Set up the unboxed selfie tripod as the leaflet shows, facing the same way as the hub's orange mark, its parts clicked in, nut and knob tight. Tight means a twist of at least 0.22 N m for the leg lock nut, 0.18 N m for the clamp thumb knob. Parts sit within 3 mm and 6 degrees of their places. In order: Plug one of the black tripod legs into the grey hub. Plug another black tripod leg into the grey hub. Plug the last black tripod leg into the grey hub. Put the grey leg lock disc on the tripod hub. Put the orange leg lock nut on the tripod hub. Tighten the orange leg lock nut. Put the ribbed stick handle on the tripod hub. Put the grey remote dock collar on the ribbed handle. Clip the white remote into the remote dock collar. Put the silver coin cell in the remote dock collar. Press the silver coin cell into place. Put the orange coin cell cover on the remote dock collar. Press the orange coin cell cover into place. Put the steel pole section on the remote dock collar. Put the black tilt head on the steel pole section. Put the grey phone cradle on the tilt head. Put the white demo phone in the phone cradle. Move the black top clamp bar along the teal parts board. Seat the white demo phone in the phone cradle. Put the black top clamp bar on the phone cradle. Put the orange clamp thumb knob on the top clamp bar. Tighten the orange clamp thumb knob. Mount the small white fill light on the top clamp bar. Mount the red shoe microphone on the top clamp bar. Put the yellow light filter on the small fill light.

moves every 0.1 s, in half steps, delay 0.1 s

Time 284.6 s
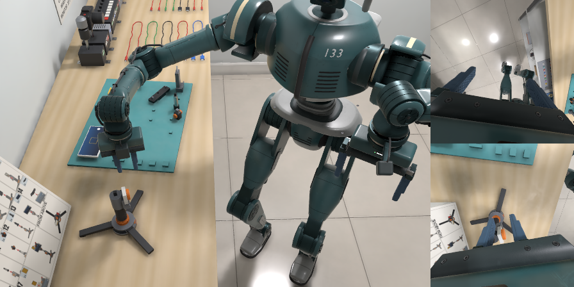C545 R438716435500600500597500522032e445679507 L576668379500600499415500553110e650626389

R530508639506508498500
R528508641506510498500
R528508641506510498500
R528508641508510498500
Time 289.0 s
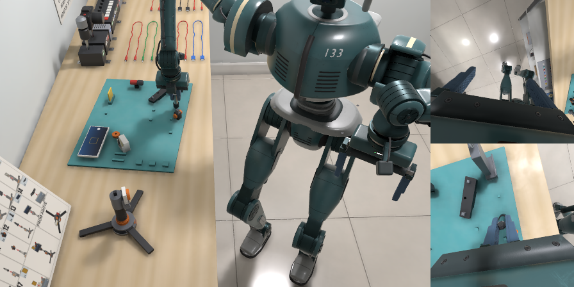C545 R461743542502597525599501488015e467624564 L576668379500600499415501553110e650626389

R482458417492550510500
R475462397491562512500
R473466387489568512500
R471466381488572509500
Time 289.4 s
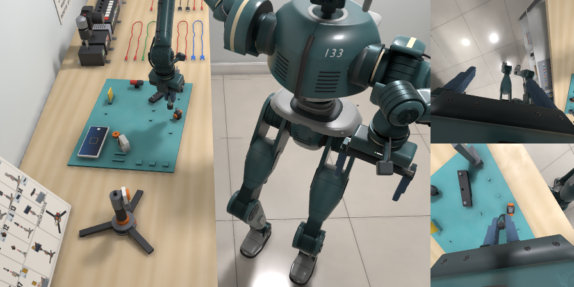C545 R456733523503598518586507450015e466628565 L576668379500600499415501553110e650626389

R471466381488572509500
R471466381490572508500
R473468381490572506500
R471466381490574504500
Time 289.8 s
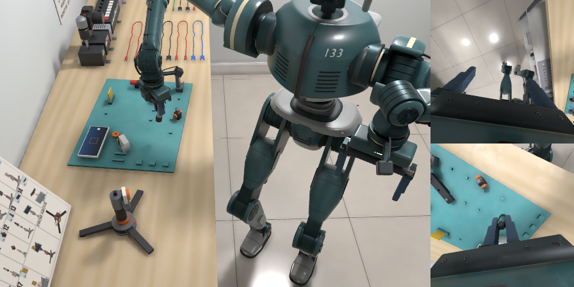C545 R451726501504599509554506416015e459638561 L576668379500600499415501553110e650626389

R471466383490574502500
R471466381490574502500
R471466381490572500500
R473466383490572498500e468566408
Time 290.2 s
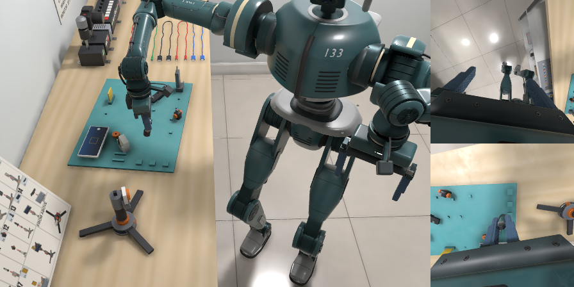C545 R445719475506600500503499400015e450656549 L576668379500600499415501553110e650626389

R473466383490572496500
R471464381490572494500
R473466381490574492500
R473466383492572492500
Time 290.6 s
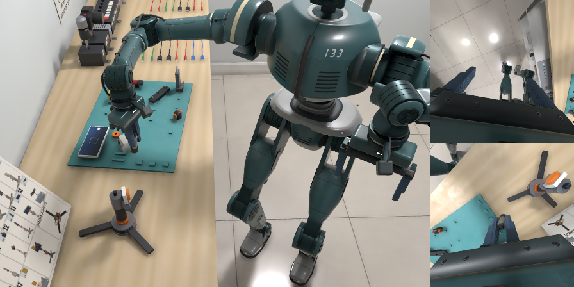C545 R439711449507599489451494413015e444669528 L576668379500600499415501553110e650626389

R473466383492570490500
R473470387493568488500
R475478397492564490500
R481494423494548492500
